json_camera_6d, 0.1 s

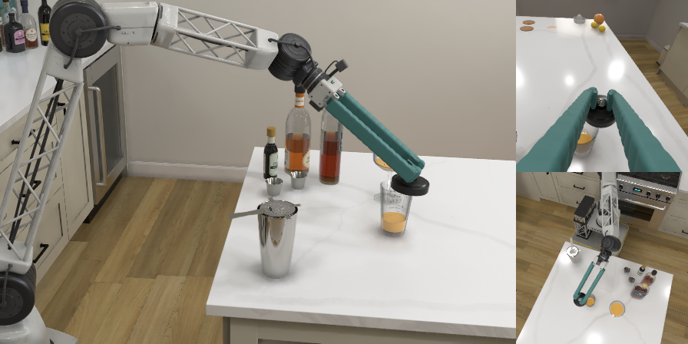R 378 -10 1738, 73 68 -6, -39 35 -85, 22. Camera 1800, 2 -92 -40
{"arm": {"position": [0.378, -0.010, 1.738], "rotation": [0.553, -0.646, -0.526, -0.393, 0.354, -0.849], "gripper": 0.022}}

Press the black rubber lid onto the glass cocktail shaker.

{"arm": {"position": [0.368, -0.034, 1.769], "rotation": [0.578, -0.635, -0.512, -0.353, 0.371, -0.859], "gripper": 0.000}}
